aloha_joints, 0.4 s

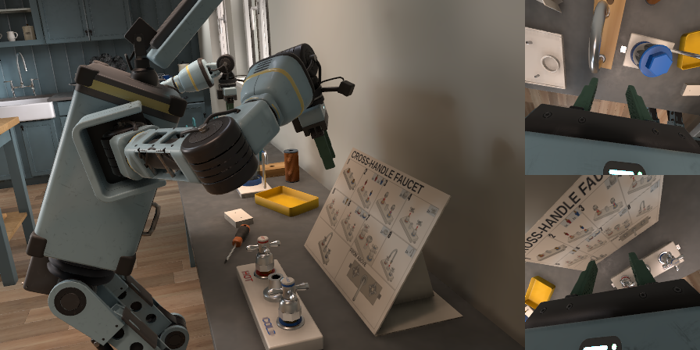R joints 125 67 -75 117 89 -103 71, 466 -354 307, 29 -7 -96, -39 -92 -5, 56. L joints 124 84 -80 97 -87 109 -168, 408 542 265, 0 0 -100, -4 -100 0, 50. Torso joints 423. Base. Camera 118 -1254 570, 21 93 -29, 97 -24 -7
[2.166, 1.471, -1.393, 1.698, -1.511, 1.905, -2.940, 0.45, 2.186, 1.177, -1.301, 2.033, 1.561, -1.792, 1.239, 0.51, 0.423, 0.000, 0.000, 0.000]

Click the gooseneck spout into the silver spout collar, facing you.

[2.167, 1.472, -1.393, 1.702, -1.510, 1.907, -2.937, 0.45, 2.186, 1.181, -1.301, 2.035, 1.562, -1.791, 1.237, 0.51, 0.423, 0.001, 0.036, 0.000]
